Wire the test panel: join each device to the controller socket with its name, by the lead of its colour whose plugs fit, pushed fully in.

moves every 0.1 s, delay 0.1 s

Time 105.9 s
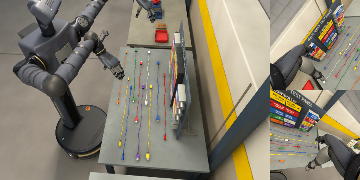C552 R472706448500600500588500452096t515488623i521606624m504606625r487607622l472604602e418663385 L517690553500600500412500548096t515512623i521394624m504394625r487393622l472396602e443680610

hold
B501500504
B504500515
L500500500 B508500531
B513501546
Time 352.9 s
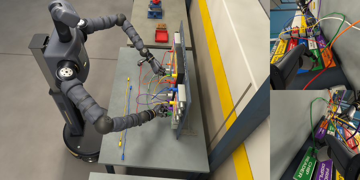C552 R557795435590544495503506600003t517534624i516561626m506545563r490543556l478542551e464724374 L556779510582557493500512599000t513463626i517448626m507456564r490457557l478458552e473717593

L504500498t502484495i502515494
L505500497t503482495i503516494r499500499
L506500500t502481494i503518493m500499499
L508500501t502479493i503519492l500500499
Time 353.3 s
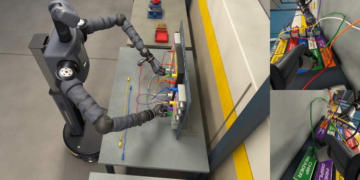C552 R557795435590544495503506600003t517534624i516561626m506545563r490543556l478542551e464724374 L557779510581558493500512599000t515463626i519448626m507456564r490457557l478458552e473718593

L508500501t501477492i500520491r500500499
L508499501500500500500
hold
hold
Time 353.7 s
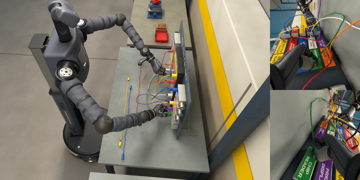C552 R557795435590544494503506600003t517534624i516561626m506545563r490543556l478542551e464724374 L557778511581558493501512599000t515463626i517448626m507455563r490457556l478458551e473717593

hold
L506500500
L503500500
L499501500
L496502500
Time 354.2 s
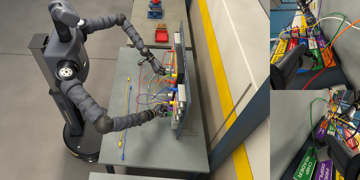C552 R557795435590544495503506600003t517534624i516561626m506545563r490543556l478542551e464724374 L557778511581558493500512599000t514463626i517448626m507455563r490457556l478458551e473717593

L495503500t502480493i503518492
L496502500t502485495i502514495
Lt502487496i502512496
Lm500501501r500500501l500500501
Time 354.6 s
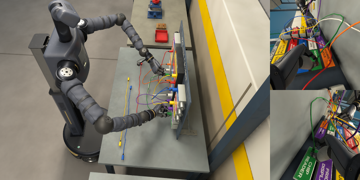C552 R557795435590544495503506600003t517534624i516561626m506545563r490543556l478542551e464724374 L555779511581558493500512599000t514463626i516447626m507455563r490457556l478458551e473717594

L500501500
hold
hold
hold
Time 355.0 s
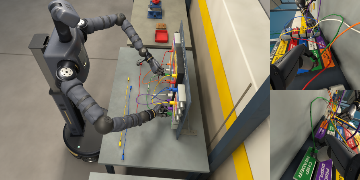C552 R557795435590544495503506600003t517534624i516561626m506545563r490543556l478542551e464724374 L554779511581558493500512599000t514464626i517448626m507456564r490457557l478458552e472717594

L504500500
L506500500
L506500499
L504500500
L503500500
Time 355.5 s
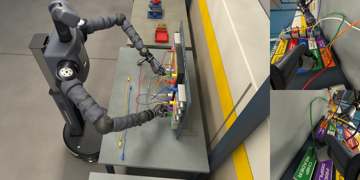C552 R557795435590544495503506600003t517534624i516561626m506545563r490543556l478542551e464724374 L556779511581558493500512599000t514464626i517448626m507456564r490457557l478458552e473717594

L503500501
L502500499
hold
L502501498
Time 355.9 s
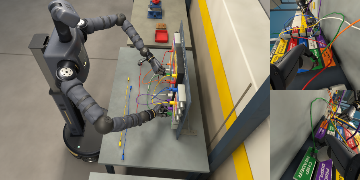C552 R557795435590544495503506600003t517534624i516561626m506545563r490543556l478542551e464724374 L556778511581558493500512599000t514464626i517448626m507456564r490457557l478458552e473717593

L503502499
L503502501
L503501502t502485495i502514495l501500500
Lt502483494i502515494
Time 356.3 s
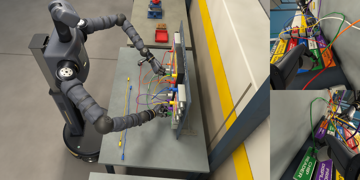C552 R557795435590544495503506600003t517534624i516561626m506545563r490543556l478542551e464724374 L557779511581558493500512599000t514464626i517448626m507456564r490457557l478458552e473717593

L504500500t502481494i503517493m500499499r500500499
L506500500t502479493i503518492
L507500500t503478493i504520492l500500499
Lt503478492i504521491
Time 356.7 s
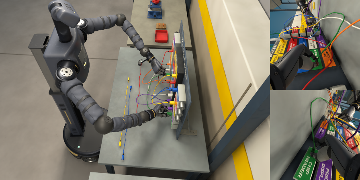C552 R557795435590544495503506600003t517534624i516561626m506545563r490543556l478542551e464724374 L557779510581558493501512599000t514463626i516448626m507455563r490457556l478458552e473718593

hold
hold
L508500502
L510500502501500499500
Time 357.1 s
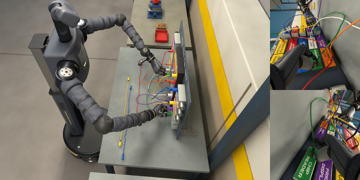C552 R557795435590544495503506600003t517534624i516561626m506545563r490543556l478542551e464724374 L557779510581558493501512599000t514463626i517448626m507455563r490457556l478458551e474717593

L512499503502501499500
L515498504503502500500
L517497504502500501500
L519496503501497502500
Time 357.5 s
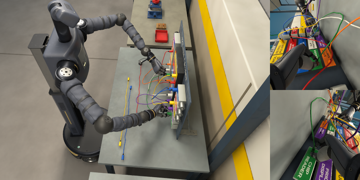C552 R557795435590544494503506600003t517534624i516561626m506545563r490543556l478542551e464724374 L558779511580559492503510599000t517463626i517448626m507455563r490457556l478458551e474716592

L520497502498494499500
L521498503495494496500
L521500504495497494500
L522500506498500493500
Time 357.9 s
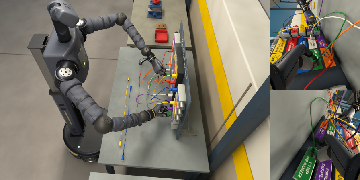C552 R557795435590544494503506600003t517534624i516561626m506545563r490543556l478542551e464724374 L558778510580560493500512599000t518464626i517449626m507455563r490457556l478458551e475716591

L523498506501500496500
L524496506503499499500
hold
L523496506501498498500
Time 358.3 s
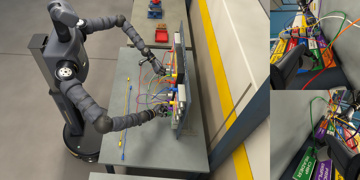C552 R557795435590544494503506600003t518535624i516562626m506545563r490543556l478542551e464724374 L558779510580559491502512599000t519463626i517448626m507455563r490457556l478458551e474718591

hold
hold
R504503500
hold
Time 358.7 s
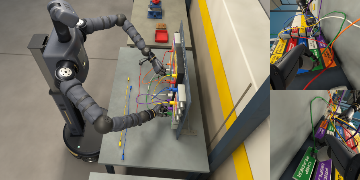C552 R557795435590544495503506600003t518535624i516562626m506545563r490543556l478542551e464724374 L558778510580560491502512599000t520463626i517448626m507455563r490457556l478458551e475717591

R504503500500500501500
hold
hold
hold
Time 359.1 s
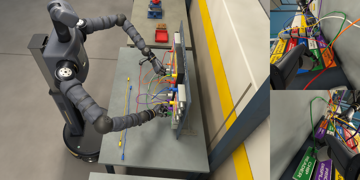C552 R557795435590544495503506600004t518534624i516561626m506545563r490543556l478542551e464724374 L558778510580560491502511599000t520463626i517448626m507455563r490457556l478458551e475717591

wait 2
Rt502536482i507463480m500500499
Rt502531485i506467483m500500501r500500501 L517499506501498497500
Rt500516494i503482493m500500502r499500503l501498503 L511500506502497497500
R504503500t498498499i500500498m500499506r500498508l501498506 L507501505502498498500
Rt497493500i499505500m500499510r500498505l501498507 L506501504503499498500
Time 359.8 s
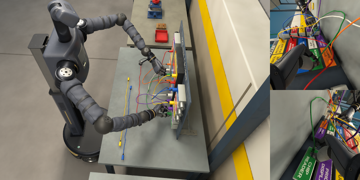C552 R557795435590544495503506600005t518533624i516561626m506545565r490542558l479541553e464724374 L558778510581559493501510600000t518463626i517448626m507455563r490457556l478458551e475716591

R503501499t497493500i499506500r500499503l500499505 L509500504504499498500
R501500499500501500500t498494500i499505500m500500505r500500502l500499504 L513499504504499499500
Rt500498500i500501500r500500502l500499503 L516497507503502499500
R500501500r500500502 L519496509503504499500
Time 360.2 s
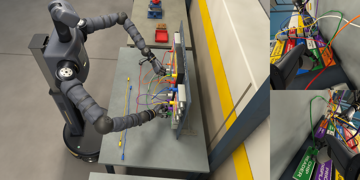C552 R557794434590543494504505600014t515526624i515568625m506543574r490541564l479539560e464724374 L558779510581559495503505600000t518463625i516448626m507455563r490457556l478458551e476712590

R500502501t500501500i500499500l500500501 L521496508503499501500
R500502501r500499501 L522495505503493503500
L518498503502490499500
L518500503501491493500
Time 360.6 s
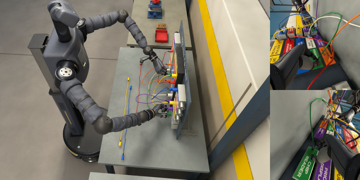C552 R556794435590543494504505600013t515527624i515567625m506543574r490540566l479539561e463724373 L560778511578563497502501600000t518463626i517448626m507455563r490457556l478458551e479706587

Rl500500499 L518502506500496490500
L519502509500502491500
L520500511500504497500
Rl500500499 L521498511501503503500
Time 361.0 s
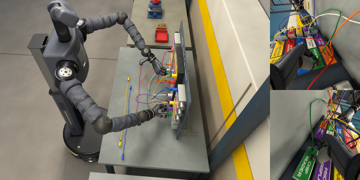C552 R556794435590543494504506600013t515527624i515567625m506543574r490540566l479539561e463724373 L559778510583555497503502600000t518463626i517448626m507455563r490457556l478458551e477711588

L521497508501498504500
Rl500501499 L522498506501494502500
L522499506501494498500
Rl500500499 L521500507500496495500
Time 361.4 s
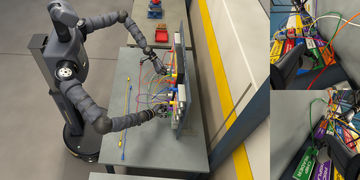C552 R556794435590543494504506600013t515527624i515567625m506543574r490540566l479539560e463724373 L560777511579561497503501600000t518463626i517448626m507455563r490457556l478458551e479707587

hold
hold
hold
hold
hold
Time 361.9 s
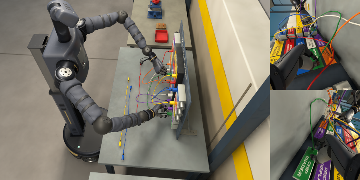C552 R556794435590543494504506600013t515527624i515567625m506543574r490540566l479539559e463724373 L560778511580559497503501600000t518463626i517448626m507455563r490457556l478458551e478708587

L511500504t499481494i503518493m500501501l500500501
R503503501 L501500502t498493496i501505497m500501505r500502503l500500503
R497503501 L495500501t497506499i499491500m500500507r500501505l501502506
R489501500 L488500502t497510499i498483501m500501509r500501506l501502507
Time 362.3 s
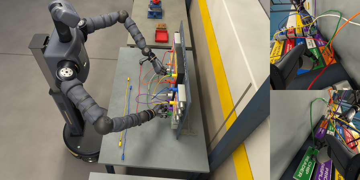C552 R557795435590544494504506600013t515527624i515567625m506543574r490540566l479539559e463724373 L559778511581558498501501600000t517463625i517448626m507456566r490458558l478459553e478708588

R482499497 L480498502t499511499i499484498m500501507r500501504
R479498493 L476495502t500507500i499491499r500500502l501501503e495488509
R483499490 L479495502t500502500i500498499r500500502e495489508
R488500490 L484496500i500501500r500500502e496492506
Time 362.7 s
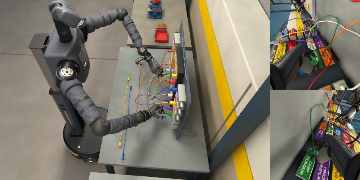C552 R549795433590544494504506600013t515527624i515567625m506543574r490540566l479539559e460723370 L551776512582557499500501600014t515474624i515432625m507457574r490459563l479461559e476705591

R494501494 L492498500r500500502
R498501497i500498500
Lr500501501
Ri500496499
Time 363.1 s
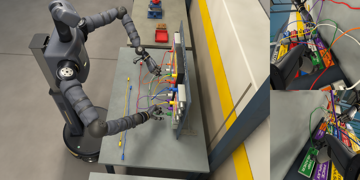C552 R547795431590544494504505600014t515527624i515569626m506543574r490540566l479539559e457722367 L548776512582558499500501600014t515473624i515433625m507457574r490459565l479461559e475703593

hold
Ri500496499
Ri500496499 L499499499
Ri500495499
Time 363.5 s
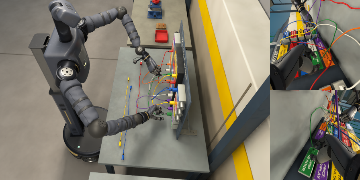C552 R547795431590544494504506600014t515527624i515568626m506543574r490540566l479539559e457722367 L548776512582558499500501600014t515473624i515433625m507457574r490460566l479461559e475703593

hold
Ri501495499
hold
hold
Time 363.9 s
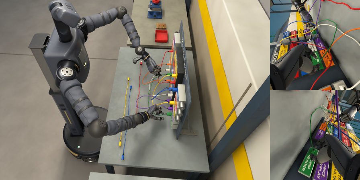C552 R547795431590544494504506600014t515527624i515568625m506543574r490540566l479539559e457722367 L548776511582558499501501600014t515473624i515433625m507457574r490460566l479461559e475702593

hold
Ri500495499
R498500498
R496500496i501495499
R495500495
R495500495
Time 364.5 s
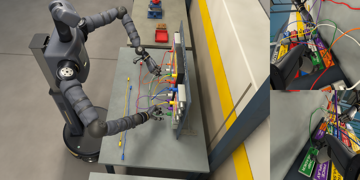C552 R546795430590544494504506600013t515527624i515567625m506543574r490540566l479539559e456722367 L548776511582558499501501600014t515473624i515433625m507457574r490460566l479461559e475702593

R496500495
R496500495i500500501
R496499496i499503501
R496499496
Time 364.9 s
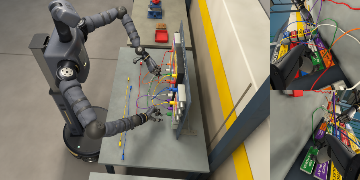C552 R545795428590544494504506600011t515527624i516563625m506543574r490540566l479539559e454722365 L548776511582558499501501600014t515473624i515433625m507457574r490460566l479461559e475702593

R496500496i499502500
R496500496
R496500496i500501500
R496500496
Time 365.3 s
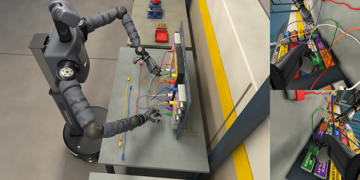C552 R543795426590544494504506600013t515527624i515566625m506544574r490540566l479539559e452721364 L548776511582558499501501600014t515473624i515433625m507457574r490460566l479461559e475702593

R496500496
R496500496
hold
hold
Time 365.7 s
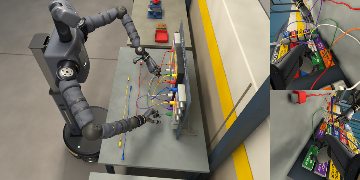C552 R541795424590544494504506600013t515527624i515566625m506544574r490540566l479539559e450721363 L548776511582558499501501600014t515473624i515433625m507457574r490460566l479461559e475702593

hold
R498500498500502500500i500499500e496503497 L498501499500498500500i500499500
R495500496500504500500i499500500e494503496 L495502498500496500500t500495499i500503500m500500499
R491500492501508500500i499500500 L491503497500492500500t500499500i500501500m499500500
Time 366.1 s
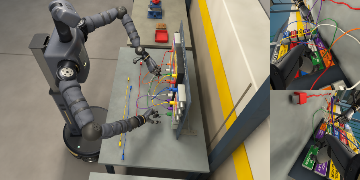C552 R541795424590544493505506600013t515527624i515566625m506544574r490540566l479539559e450721362 L548776511582558500499501600014t515473624i515433625m507457574r490460566l479461559e475702592

R488499489502512500500 L488503497500489500500t500495499i500503499m500500499
R484501486502515501500e496498498 L485506496500486500500t500502500i499500500m500500501e506503491
R482501484502518501500e493495495 L483508496500484500500e506511491
R481501482501519501500e493497496 L481509496501483500500t500503501i500499501e508514488
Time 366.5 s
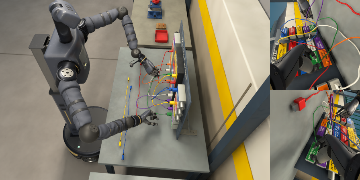C552 R536795419587545480521503598013t515527624i515566625m506544574r490540566l479539559e447720360 L543777510581558512484501599009t515470624i515435625m506457574r490460566l479461559e477702589

R480502481501519501500e492499496 L481508496501483500500e509513484
R478503480502519501500e491500496 L480508496500483500500e511514482
R477502479502519500500e490501495 L479509495500483500500
R476502478502518500500e490502496 L478510495501483500500
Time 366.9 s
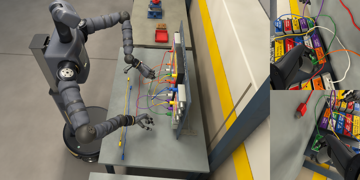C552 R527796410578547458547502588013t515527624i515566625m506544574r490540566l479539559e443720359 L535781509575558532460501592013t515473625i515434626m506457575r490460566l479461559e481708583

R475502476502518501500 L477510495501483500500
R475502476502519501500 L476510495500483500500
R475502476502519500500 L476510496500483500500
R476502477501518500500 L477510496501483500500
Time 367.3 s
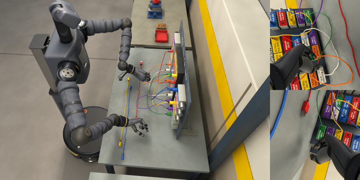C552 R516797399563549440569500572013t515527624i515566625m506544574r490540566l479539559e439720357 L524786508565558549439501579013t515473625i515434626m506457575r490460566l479461559e484717574

R476502477501518501500 L477510496501483500500
R476501476502519501500 L477510496500483500500e501523472
R476501476502519501500 L476511496500483500500
R477501476502519501500 L477510496501483500500
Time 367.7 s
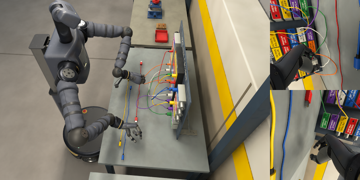C552 R505798388544551426586499551013t515527624i515566625m506544574r490540566l479539559e435721355 L514790507550558564421500562013t515473625i515434626m506457575r490460566l479461559e485727563

R477501477502519501500 L477511496501484500500e497520473
R479501479501518500500 L478510496500484500500e505495462
R481501480501518500500 L480509496500483500500e511472450
R483501480502519501500 L483507497501483500500e508471450
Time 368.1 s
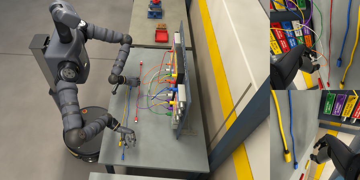C552 R494798378522554419597498526013t515527624i515566625m506544574r490540566l479539559e432721354 L503795505533558574409500541013t515473625i515434626m506457575r490460566l479461559e485733550

R484501481502519501500 L485507498501483500500e503479460
R486500484501516501500 L487506499500484500500e499489469
R488499488501514501500 L489504499500487500500e498493478
R492499492501510500500 L492503499500491501500e498497486
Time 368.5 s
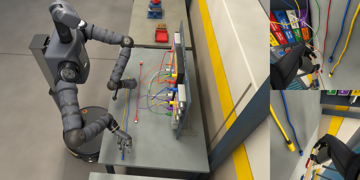C552 R486799370500556417600499500013t515527624i515566625m506544574r490540566l479539559e432721354 L496798504515557581402500518013t515473625i515434626m506457575r490460566l479461559e487724532

R495500495501506500500 L496502500500494501500e499498493
R498500497500503500500 L498501500e500499497
hold
R500500500
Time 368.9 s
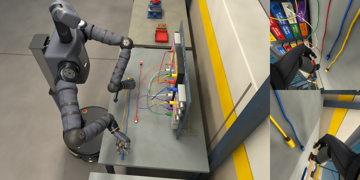C552 R484799367491557419599499489013t515527624i515566625m506544574r490540566l479539559e431720354 L493798504507557582400500508013t515473625i515434626m506457575r490460566l479461559e487723528

hold
R499500500
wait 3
L500501501
hold
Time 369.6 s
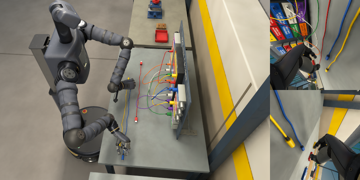C552 R483799367491557418599499489013t515527624i515566625m506544574r490540566l479539559e431720354 L493798504507557582400500508013t515473625i515434626m506457575r490460566l479461559e487723528

hold
hold
R500505500 L500505499
R500510501500499501500 L499511499500501500500e497511501
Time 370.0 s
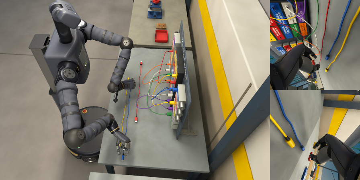C552 R483799367491557418599499489013t515527624i515566625m506544574r490540566l479539559e431720354 L493799504507557582400500508013t515473625i515434626m506457575r490460566l479461559e487723528

R500517501500498501500 L499518498500502499500e495520502
R501522501501497500500e509508505 L500522498500503499500e493524503
R501522501 L500522498e493524504
R500517501500499500500 L500518499500502500500e493521505
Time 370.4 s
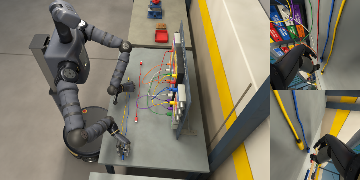C552 R484807367493557418600500492013t515527624i515566625m506544574r490540566l479539559e434723356 L493807503509557582401500511013t515473625i515434626m506457575r490460566l479461559e485730529

R499513501 L499513499e494517505
R500508500 L499507500e496511504
L500504501
Ri500501500
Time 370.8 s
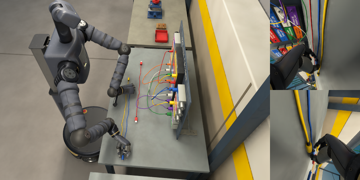C552 R484811368494557418600500492013t514527624i515566625m506544574r490540566l479539559e437726357 L493811503511557581401500512013t514473625i515434626m506457575r490460566l479461559e482738530

L500502501t502500500
Rt501501501
Rt501503500i500496500 Lt502495500i500505500
Rt501505500i501495500 Lt502494500
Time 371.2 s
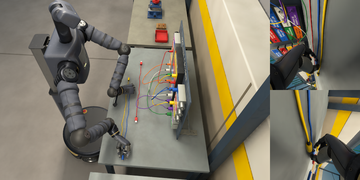C552 R484811368494557418600500492012t514527624i515566625m506544574r490540566l479539559e437726357 L493811503511557581401501513012t514473624i515434626m506457575r490460566l479461559e482738530

Rt501506500 Li501506500
Ri501493500 Lt501495500i501508500
Rt501505500 Lt501495500i501508499
Rt501505500i501492499 Lt501495500i502510499
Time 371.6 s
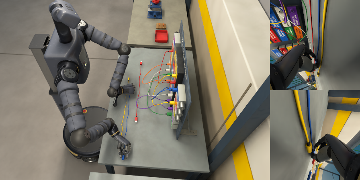C552 R484811368494557418600499492006t514533625i515564626m506543574r490540566l479539559e437726357 L493811503511557581401501513005t514466625i515437627m506457575r490460566l479461559e482738530

Rt500505500i501490499 Lt501495500i502511499
Rt500505500 Lt501497499i501508498
Rt501504498i501492497 Lt501491497i502513496m500500498r500499499l500499499
Rt502510496i503487495m500500497r500501498l500500498 Lt502485494i503517493m500500497r500500497l500500497
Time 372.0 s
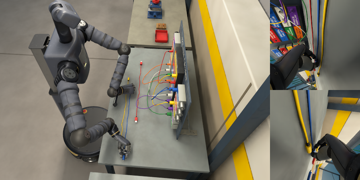C552 R484811368494557418600499492001t514536625i515561627m506543574r490540566l479539559e437726357 L493811503511557581401501513002t514465625i515441627m506457575r490460566l479461559e482738530

Rt502516494i503481493r500500497 Lt503481493i503517492m500500497
Rm500500497r500500497l501500497 Lm500500497r500500497l501500497
Ri504481493m500500497r500500497 Lt502484494i503519492m500500497r500500497
R499499501m500500497r500500497l501501498 L499500500t502485495m500500497r500500497l501499498
